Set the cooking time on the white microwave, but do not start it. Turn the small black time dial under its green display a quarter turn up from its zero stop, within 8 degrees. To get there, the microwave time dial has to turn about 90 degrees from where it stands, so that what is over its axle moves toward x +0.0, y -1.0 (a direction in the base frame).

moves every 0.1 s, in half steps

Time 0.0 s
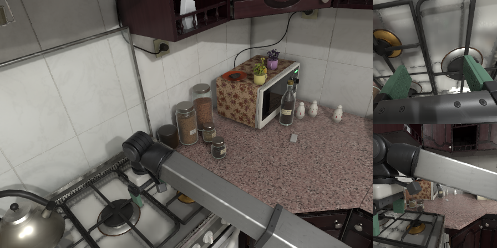C533 R451660400499600500433499426094e472618388

R501498502500500500463
R508498506500502503500
R518498514
R538500528499506508500
R560500544501510513500
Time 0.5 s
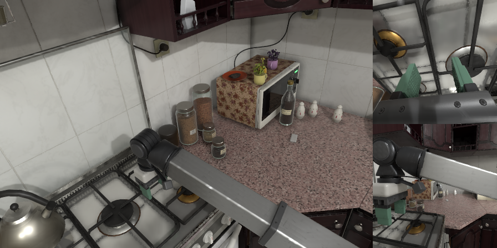C533 R456660404495600500430496428057e477619391

R577500557499514517500
R585502564499514520500
R591502567499514520500
R592500568500516518500
R592500568500516518500
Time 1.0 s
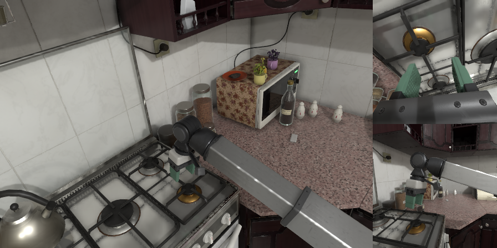C533 R478661421478598501423483438057e505620404

R592502568499516520500
R591502567500516521500
R591500567502516520500
R591500567500514518500
R591500567500514518500
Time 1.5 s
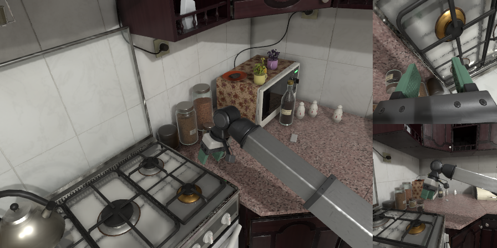C533 R502661439461592504420468449057e535624418

R592500568499516520500
R592500568499516520500
R592500568500516518500
R591500567500516518500
R591500567500516518500
